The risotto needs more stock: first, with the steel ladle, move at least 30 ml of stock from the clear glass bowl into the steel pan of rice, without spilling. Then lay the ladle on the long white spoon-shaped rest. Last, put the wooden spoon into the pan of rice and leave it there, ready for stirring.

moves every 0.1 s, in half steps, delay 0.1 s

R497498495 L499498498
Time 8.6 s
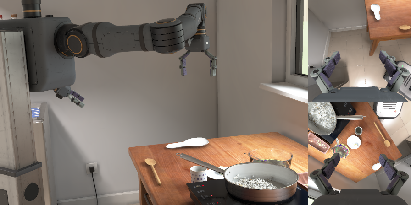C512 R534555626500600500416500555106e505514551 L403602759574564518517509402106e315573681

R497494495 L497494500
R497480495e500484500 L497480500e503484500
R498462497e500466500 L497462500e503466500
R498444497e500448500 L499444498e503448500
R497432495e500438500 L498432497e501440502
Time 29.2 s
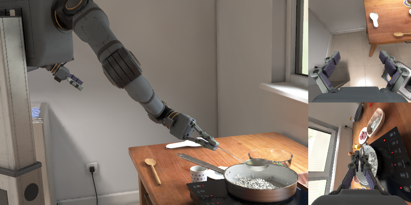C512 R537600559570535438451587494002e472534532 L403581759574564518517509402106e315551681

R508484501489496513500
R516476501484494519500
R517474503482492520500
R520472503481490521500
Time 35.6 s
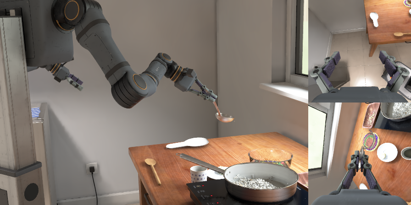C512 R547577637580559502446574459002e474554558 L403581759574565518517509402106e315551681

R489484646534468493500
R487484647536470492500
R487488647539472492500
R486492643541474495500
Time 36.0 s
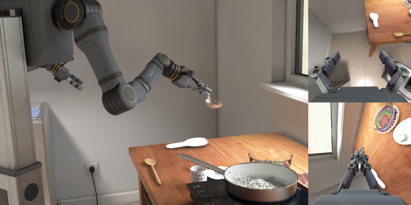C512 R545575661580554527456583466002e465563573 L403581759574564518517509402106e315551681

R486496638543476499500
R486498628544478503500
R487500623545478505500
R492500616545478505500
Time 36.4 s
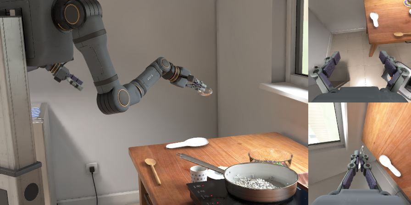C512 R543575684575544549459589482002e459567587 L403581759574564518517509402106e315551681

R498500610542478504500
R503496594534480503500
R505494573524482500500
R503494542513488498500
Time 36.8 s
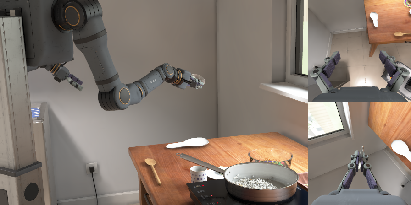C512 R542575702568533566458591497002e459566596 L403581759574564518517509402106e315551681

hold
hold
hold
hold
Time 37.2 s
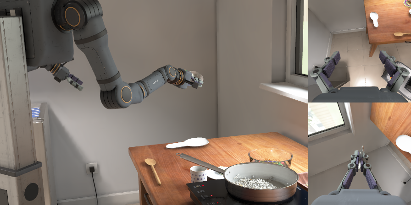C512 R543575706565530570459591499002e460565599 L403581759574564518517509402106e315551681

R500498500503500500500
hold
hold
hold
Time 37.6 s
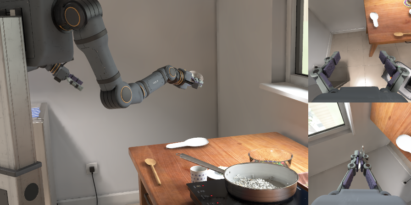C512 R543575706565530570459591500002e460565599 L403581759574564518517509402106e315551681

R499498496 L498498497
R499504496e501508502 L498504497e504510502
R499514496e501518502 L498516497e504520502
R500528497e502530503 L500528497e506534501
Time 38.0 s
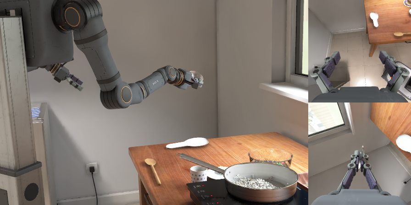C512 R543576706565530570459591500002e460566599 L403582759574564518517509402106e315552681

R499538498e502540503 L500538497e506544501
R499548498e501548502 L500548497e506552501
R499556498e500552503 L499558498e507558500
R500562497e500554503 L499564498e508560497
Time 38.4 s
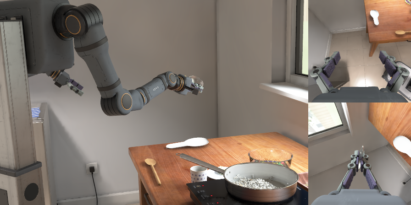C512 R543582706565530570459591500002e460571599 L403588759574564518517509402106e315557681

R500560497e501554502 L499560498e507558500
R500556497e501554502 L499554496e506558501
R499552496e501554502 L499550496e504556502
R498552497e501554502 L499550496e504556502
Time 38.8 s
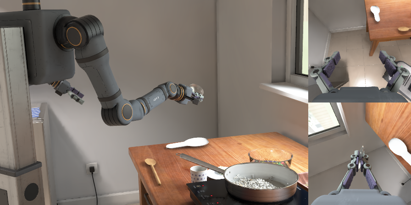C512 R543594706565530570459591500002e460583599 L403600759574564518517509402106e315569681

R498552497e501554502 L499552498e506556501
R499550498e502554503 L499550498e504556502
R500552497e502554503 L499552498e506556501
R500550497e502554503 L499550498e504556502
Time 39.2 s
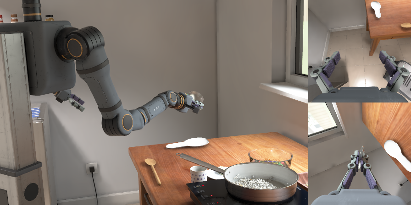C512 R543602706565530570459591500002e460589599 L403608759574564518517509402106e315576681

R500552497e501554502 L500554497e506556501
R499550498e501554502 L500552497e506556501
R499552498e501554502 L500554497e504556499
R499550498e501554502 L499550498e503556500
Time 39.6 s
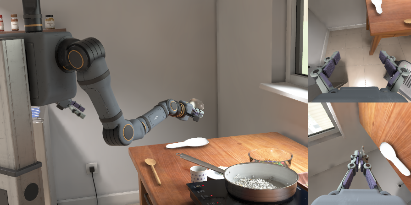C512 R543611706565530570459591500002e460598599 L403617759574564518517509402106e315585681

R500552497e501554502 L499552498e503556500
R500554497e501554502 L498552497e503556500
R500550497e501554502 L498550497e503556500
R499554498e501554502 L500552497e503556500
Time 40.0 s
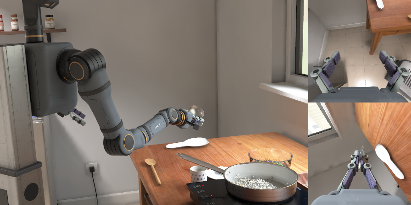C512 R543620706565530570459591500002e460608599 L403626759574564518517509402106e315594681

R499552498e501554502 L500552497e506556501
R499550498e501554502 L500552497e506556501
R499550498e501554502 L499550498e504556502
R499550498e501554502 L499550498e503556500
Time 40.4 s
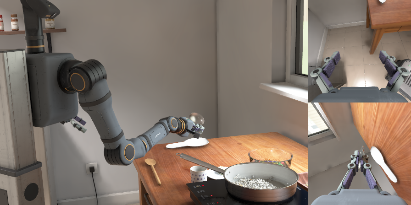C512 R543629706565530570459591500002e460617599 L403635759574564518517509402106e315603681

R500552497e501554502 L499552498e503556500
R500550497e501554502 L499552498e503556500
R500548497e503554500 L499548498e501556502
R499540498e503554500 L499540498e501552504
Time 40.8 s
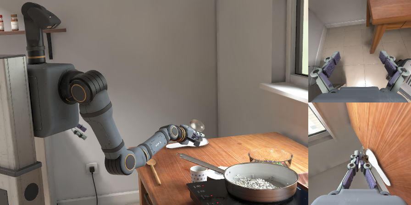C512 R543638706565530570459591500002e460626599 L403644759574564518517509402106e315612681

R499530498e501544502 L500530497e501542504
R499518498e501528502 L500520497e502528503
hold
hold
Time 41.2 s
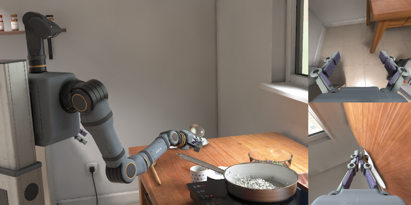C512 R543643706565530570459591500002e460634599 L403649759574564518517509402106e315620681

hold
R498512497502500499500
R498524497
R498534497
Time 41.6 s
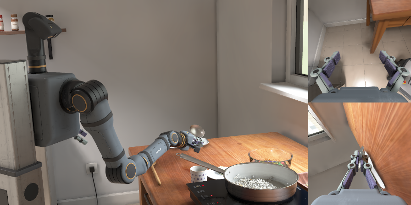C512 R543644706565529570459591500002e460634599 L403649759574564518517509402106e315620681

R498534497502498499500 L499498498
R499530498
R499524498500498500514
R500516497500500500500
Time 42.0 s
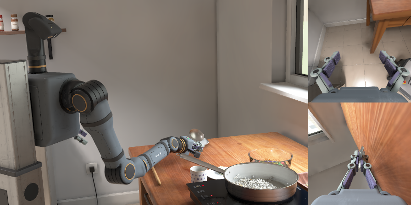C512 R542650706565529571460591500002e459634598 L403649759574564518517509402106e315620681

hold
hold
hold
hold
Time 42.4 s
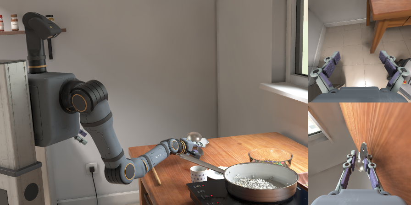C512 R543651706565529571460591500020e459634599 L403649759574564518517509402106e315620681

R499500498501500502500
R500500497501504512500
R500502497499506523505
R502502499497508534500
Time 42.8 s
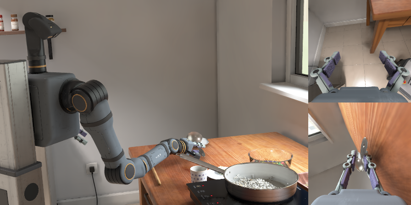C512 R543652706565530570457590501020e459634599 L403649759574564518517509402106e315620681

R500506500495510538510
R500506500495512541500
R497508500493514542506
R497504500491514543500
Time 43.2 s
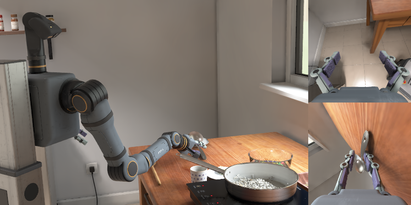C512 R543653706561546565439579502031e462633601 L403649759574564518517509402106e315620681

R497502500489514543506
R499500498487512541500
R499500498485512540504
R499502496485512540500
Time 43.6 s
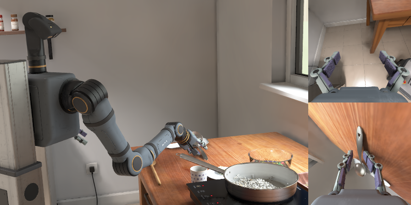C512 R542653706552563557422562503041e466630607 L403650759574564518517509402106e315620681

R498502494482512540500
R499504488481512538500
R498504484480512537500
R500506480478510538500
